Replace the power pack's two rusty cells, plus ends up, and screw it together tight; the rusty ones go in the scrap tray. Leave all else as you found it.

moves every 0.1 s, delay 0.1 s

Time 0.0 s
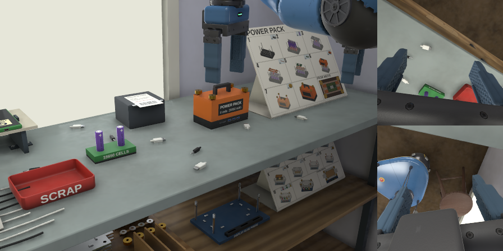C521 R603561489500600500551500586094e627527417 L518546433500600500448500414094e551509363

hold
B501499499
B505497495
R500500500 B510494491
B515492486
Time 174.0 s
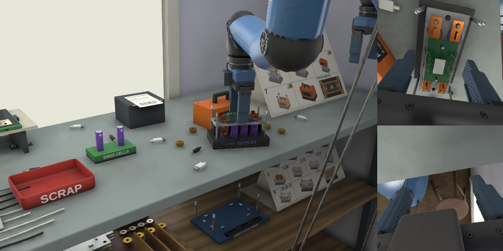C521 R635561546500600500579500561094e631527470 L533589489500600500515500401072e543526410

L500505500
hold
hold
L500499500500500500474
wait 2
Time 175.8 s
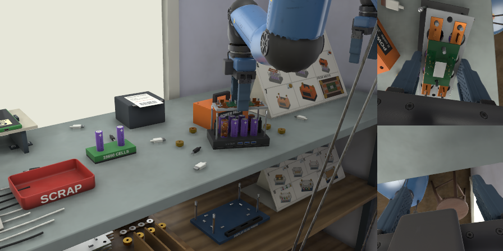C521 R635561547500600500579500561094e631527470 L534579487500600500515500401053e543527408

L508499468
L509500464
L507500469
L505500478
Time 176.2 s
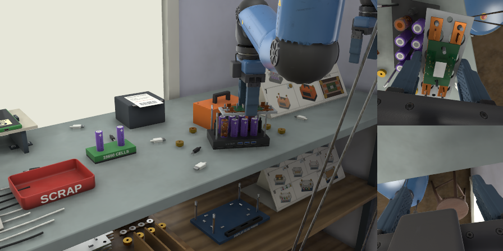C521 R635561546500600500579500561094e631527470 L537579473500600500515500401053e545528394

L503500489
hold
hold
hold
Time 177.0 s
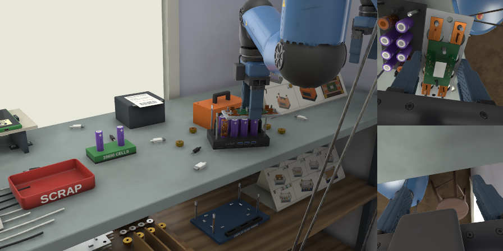C521 R635561546500600500579500561094e631527470 L537579470500600500515500401053e545528391

L478497494500494500500
L464499491500490500500
L454499488500488500500
L449499486500487501500
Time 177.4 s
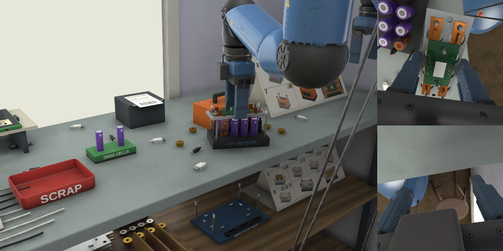C521 R635561546500600500579500561094e631527470 L523578466501600500529500404053e546528390

L447501486500486501500
L447505486500486501500
L452517487500487501500
L457529489500488501500
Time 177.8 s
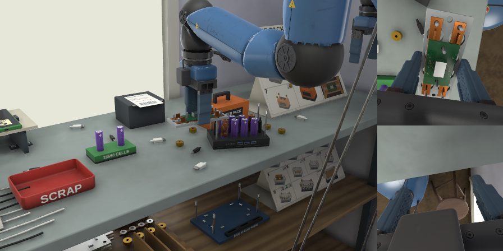C521 R635561546500600500579500561094e631527470 L500582459501600500548500412053e545528393

L461536490500490501500
L464539491500491501500
L472536493500493501500
L481530495500495501500
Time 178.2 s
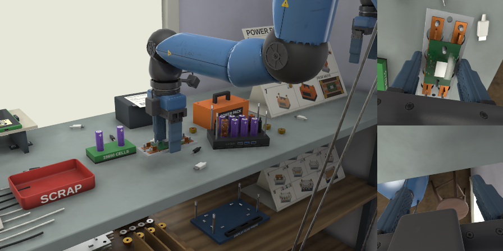C521 R635561546500600500579500561094e631527470 L485598455500600500560500420053e540528398

L490522497500497500500
L496514500
L500507500
hold
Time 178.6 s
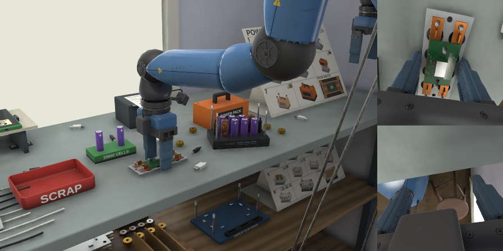C521 R635561546500600500579500561094e631527470 L482605454500600500562500421053e537527400

L500500500
hold
L500500500500500500513
hold
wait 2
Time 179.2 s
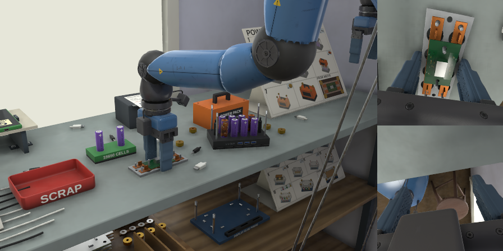C521 R635561546500600500579500561094e631527470 L482605454500600500562500421057e538527400

hold
hold
L499498501
L500492500
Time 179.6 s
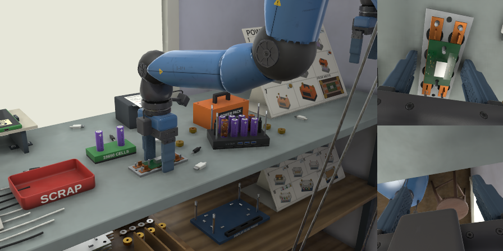C521 R635561546500600500579500561094e631527470 L482605454500600500562500421066e537527400

L500486500
L501484499
L501485499
L500491500
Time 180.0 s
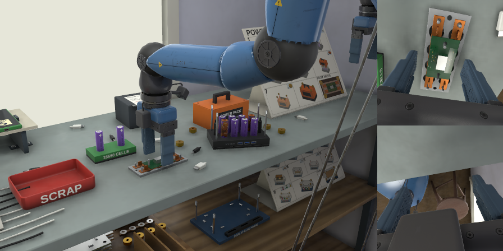C521 R635561546500600500579500561094e631527470 L482599454500600500562500421066e539528399

hold
hold
hold
L500488500500500500460
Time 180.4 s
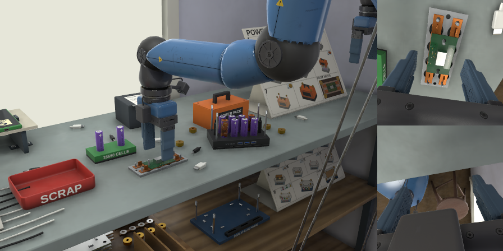C521 R635561546500600500579500561094e631527470 L482598454500600500562500421066e538528399

L500474500500500500460
L501462500500500500460
L504457502500499500500
L515466510500497500460
